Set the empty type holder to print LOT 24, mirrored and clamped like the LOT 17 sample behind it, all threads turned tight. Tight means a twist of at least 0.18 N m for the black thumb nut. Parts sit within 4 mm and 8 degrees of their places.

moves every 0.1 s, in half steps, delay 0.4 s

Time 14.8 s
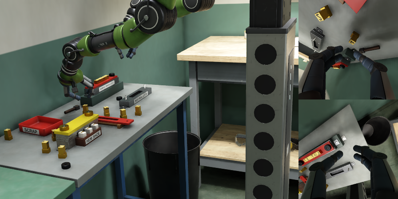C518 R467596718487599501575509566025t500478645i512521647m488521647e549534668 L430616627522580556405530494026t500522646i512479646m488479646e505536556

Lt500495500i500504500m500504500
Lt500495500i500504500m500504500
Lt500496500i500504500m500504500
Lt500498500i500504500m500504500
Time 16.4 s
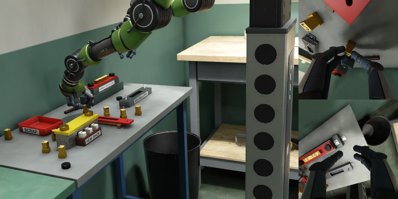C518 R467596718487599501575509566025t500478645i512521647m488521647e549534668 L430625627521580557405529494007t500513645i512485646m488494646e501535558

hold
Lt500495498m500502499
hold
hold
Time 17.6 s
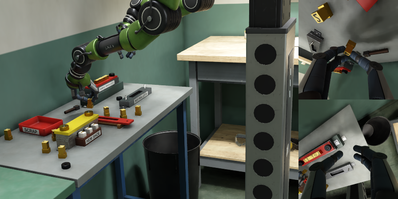C518 R467596718487599501575509566025t500478645i512521647m488521647e549534668 L436619632517582555403524494004t500512645i512485646m488495645e510538555

L617510571502518500500
L606522560502518498500
L574522539
L540512518
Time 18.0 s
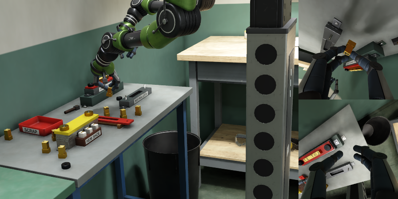C518 R467596718487599501575509566025t500478645i512521647m488521647e549533668 L456613645510583554401512499004t500511644i512485646m488496645e522540551

L515502505500504500500
hold
hold
hold
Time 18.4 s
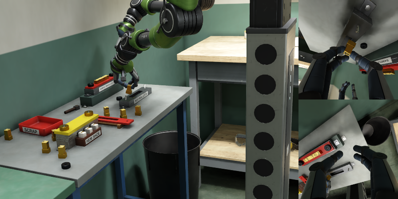C518 R467596718487599501575509566025t500478645i512521647m488521647e549534668 L474615656515583554401512509004t500511644i512485646m488496645e523539552

L500502498500502498500
L498506498500508496500
L494510499500512496500
L494510499500512496500
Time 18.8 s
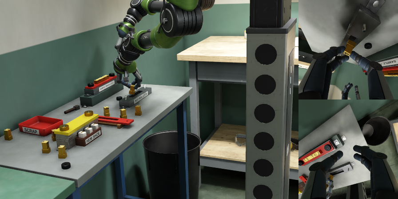C518 R467596718487599501575509566025t500478645i512521647m488521647e549534668 L476616657516583553401512510004t500511644i512485646m488496645e523539552

L498512496
L500510496t500494498i500509497m500501500
L504506496
L502504498498500496500
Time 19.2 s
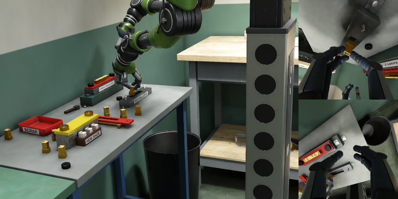C518 R467596718487599501575509566025t500478645i512521647m488521647e549534668 L475617657519583553402514514004t500511644i512485646m488496645e522539554

L498506500495500488500
L494508503492500483500
L492510501490502481500
L492508497490504483500
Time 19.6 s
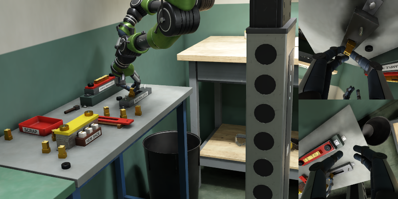C518 R467596718487599501575509566025t500478645i512521647m488521647e549534668 L475619656521583552403515517004t500512645i512485646m488496645e521539555

L491508495493504485500
L493508495497504488500
L495510494501504492500
L498506496502504496500
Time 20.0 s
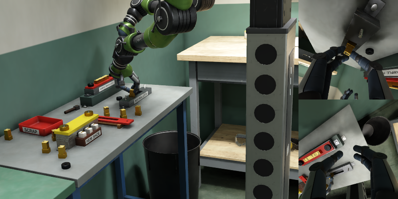C518 R467596718487599501575509566025t500478645i512521647m488521647e549534668 L474620657528583548404523516004t500512645i512485646m488496646e518538559

L502498498500500500500
L502496498498498502500i500510496
hold
hold
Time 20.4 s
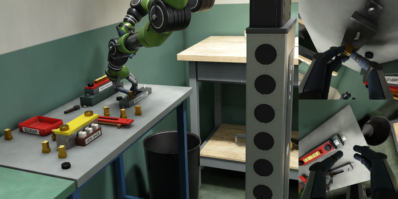C518 R467596718487599501575509566025t500478645i512521647m488521647e549534668 L473622656536582545407531518004t500511645i512485646m488496646e515537562

L502498498
hold
Lt500495498i500508497
Lt500498499i500503499
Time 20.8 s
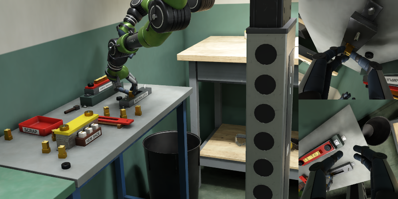C518 R467596718487599501575509566025t500478645i512521647m488521647e549534668 L473622656536582545407531518004t500511645i512485646m488496646e515537562

Lt500501500i500499500m500499500
Lt500502500i500498500m500498500
Lt500503500i500497500m500496500
Lt500504500i500496500m500495500
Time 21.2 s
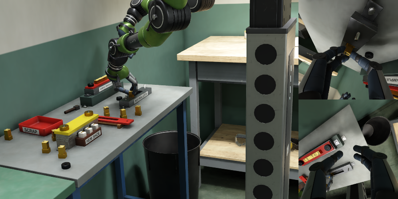C518 R467596718487599501575509566025t500478645i512521647m488521647e549534668 L473622656535582545406531517004t500511645i512485646m488496646e515537562

Lt500508500i500492500m500486501
Li500495500m500487501
Li500499500
Lm500495500
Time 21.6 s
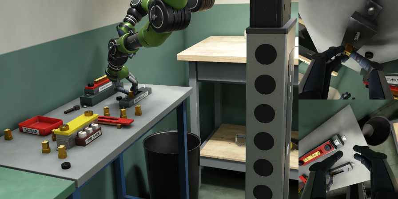C518 R467596718487599501575509566025t500478645i512521647m488521647e549534668 L473622656535582545406531517008t500514645i512483647m488494645e515537562

hold
hold
R501498492500498502500 L500496498
R496504456506488518500 L500488498
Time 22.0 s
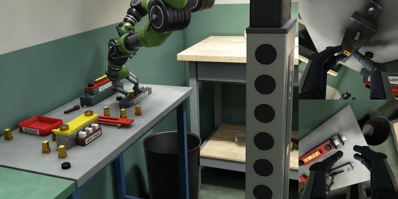C518 R467596718487599501575509566025t500478645i512521647m488521647e549534668 L473622656535582545406531517025t500521645i512477647m488481646e515537562

R491512410511476535500 L501478494
R488518373515468551500 L503460470499492508500
R486520353514466559500 L506444435498480518500
R485522345510466559500 L506442399499470530500
R485524345505464552500 L506448375502464538500
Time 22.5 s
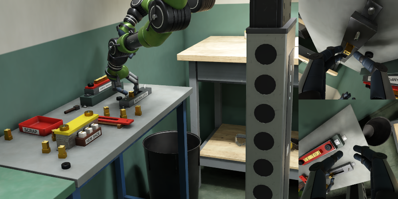C518 R467596716484599501573511567025t500478645i512521647m488521647e550534666 L473621656535582545406531517026t500522645i512478647m488479646e515537562

R481524345500464538500 L503458361504460540500
R479526347496464524500 L498466356505460536500
R477526347497464506500 L496472354505462530500
R479526347499464492500 L494478352502464524500
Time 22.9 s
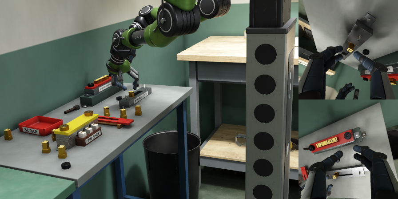C518 R464600694455589503553525581025t500478645i512521647m488521647e564539651 L473614648524585547403523509026t500522645i512478647m488479646e523540550

R479524347506464477500 L492480352498464520500
R481524347511464467500 L488484352494464519500
R479524345520464458500 L486488353488462519500
R479526347528464453500 L484494355484458524500
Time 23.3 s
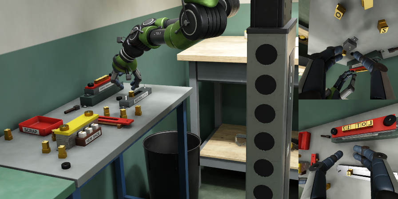C518 R460604667441580491531532590025t500478645i512521647m488521647e569540646 L473608624495586551401502486026t500522645i512478647m488479646e538538528

R480532353532462455500 L483504363483456528500
R483536365534462461500 L482514377485456532500
R489526405526470473500 L486512413489468527500
R495512448
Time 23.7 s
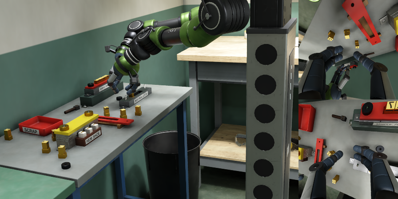C518 R456609641458589486516523596025t500478645i512521647m488521647e563540646 L470605599475586545406491466026t500522645i512478647m488479646e549533514

hold
hold
L504500502
L502500502500500500500
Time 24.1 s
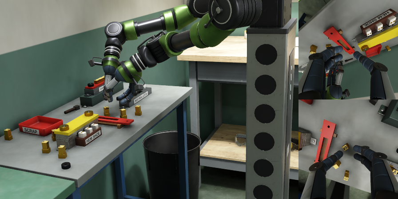C518 R454615619482598498498502600025t500478645i512521647m488521647e546536642 L467606578453583529420473447026t500522645i512479647m488479646e554530508

hold
R502500500
hold
hold
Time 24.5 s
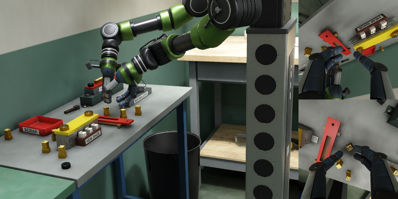C518 R453615616484599499495500600025t500478645i512521647m488521647e544535641 L466606576449582527422470445026t500522645i512479647m488479646e553529507

R504502504 L504500502
hold
hold
hold
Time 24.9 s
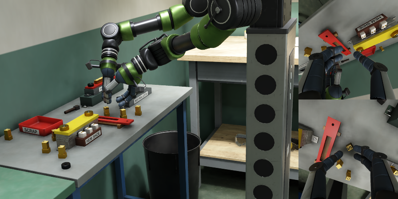C518 R453615616484599499495501600025t500478645i512521647m488521647e544535641 L466607576450582527422470445026t500522645i512479647m488479646e554529507

hold
R500518502
R500538502i500499500m500499500
R502546502500500498500t500503499i500497499m500497499
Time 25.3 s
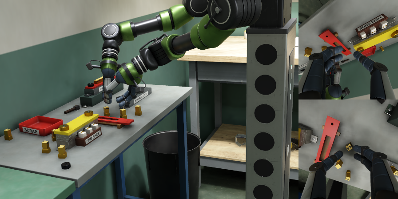C518 R454616617484599499495501600025t500478645i512521647m488521647e544535641 L466607576450582527422470445026t500522645i512479647m488479646e553530507

R502542502t500503500i500496500m500496500
R502530502t500504500i500495500m500495500
R502522500i500496500m500496500
Rt500504500i500495500m500495500
R502504500t500504500i500495500m500495500
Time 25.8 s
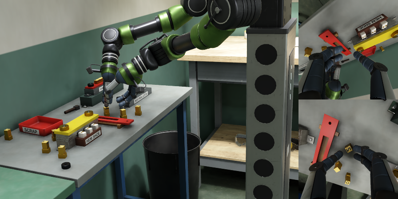C518 R453621617484599499495501600024t500479645i512520647m488520647e542535641 L466607576450582527422470445026t500522645i512479647m488479646e553530507

Rt500504500i500495500m500495500
Rt500499500i500500499m500495500
Rm500495500
Rt500499500m500495500
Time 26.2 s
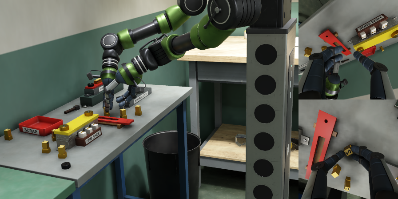C518 R453625617485599499495501600015t500483645i512515646m488515646e539534641 L466607576450582527422470445026t500522645i512479647m488479646e553529507

Rm500498500
Rt500503499i500498500m500499499
Rt500507498i500495499m500497498
Rt500509497i500493498m500496497
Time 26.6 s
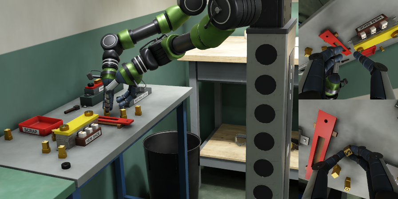C518 R453625617485599499495501600011t500484645i512514646m488509647e539534641 L466607576450582527422470445026t500522645i512479647m488479646e553530507

Rt500507497m500496498
Rt500506498i500492498
Ri500492497
Rt500504499i500493498m500499501
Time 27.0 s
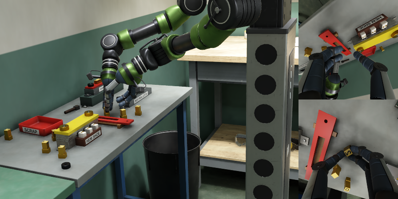C518 R453625617485599499495501600007t500485645i512513646m488506646e539534641 L466607576450582527422470445026t500522645i512479647m488479646e553529507

Rt500503499i500494498m500501501
R502496500
hold
Rt500504499m500499500
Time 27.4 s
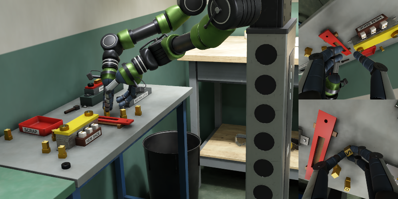C518 R453625617485599499495501600005t500487644i512513646m488504644e539534641 L466607576450582527422470445026t500522645i512479647m488479646e553529507

hold
hold
R510462521501492508500
R518426542504484516500t500505498i500493497
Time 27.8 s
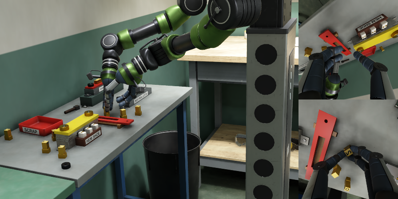C518 R453625617485599499495501600006t500486645i512513646m488504645e539534641 L466607576450582527422470445026t500522645i512479647m488479646e553530507

R533404569509474533500
R547402588517468547500m500499499 L504498502
R562414603527464552500t500506498i500492498m500498499
R569426612537464547500t500507498i500491497m500497499
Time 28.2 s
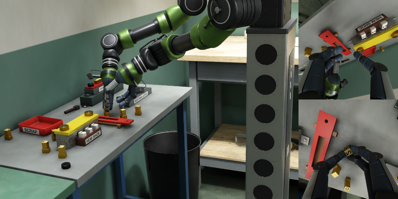C518 R453624618484599499494501600005t500486645i512513646m488504646e541534641 L466607576450582527422470445026t500522645i512479647m488479646e553529507

R576446617537460525500
R578468619530458499500
R575504613512454475500t500507497
R568542602496454462500
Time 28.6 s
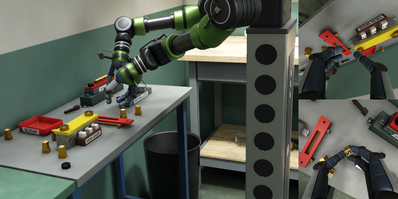C518 R459608631462592502479489597005t500486645i512513646m488504645e562539644 L466607576450582527422470445026t500522645i512479647m488479646e553529507

R551574575487462465500
R535590549488472475500
R520570524493482487500
hold
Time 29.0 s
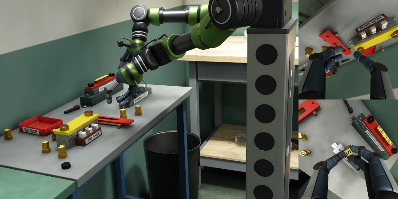C518 R472602651455589506457472586004t500487645i512513647m488503645e573540643 L467607576449582527422470445026t500522645i512479647m488479646e553530507

hold
hold
R502500498
hold
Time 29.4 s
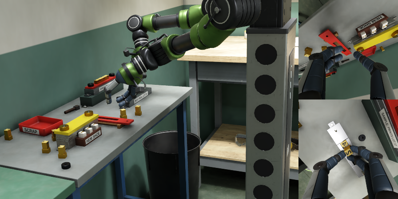C518 R479615661470595493438486577004t500487645i512513647m488503645e563539647 L466607576450582527422470445026t500522645i512479647m488479646e553530507

R500502498500502500500i500490496m500498499
R500506496502504502500
R501508494504506502500
R501510492506506501500
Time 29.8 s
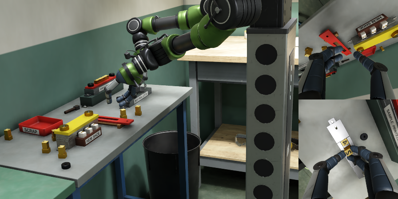C518 R479616661471595492437487576004t500487645i512513647m488503645e562539648 L466607576449582527422470445026t500522645i512479647m488479646e553530507

R501510494
R502512496502502502500
R502510498
R504506498
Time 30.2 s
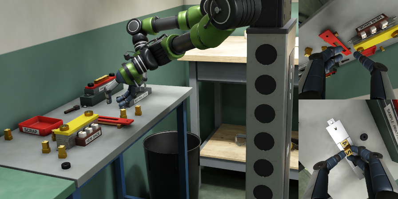C518 R479617660470595494438486577004t500487645i512513647m488503645e563539647 L466607576450582527422470445026t500522645i512479647m488479646e553530507

R500504500497500494500
R498506500493500487500
R494508503490500481500
R492508501490498479500
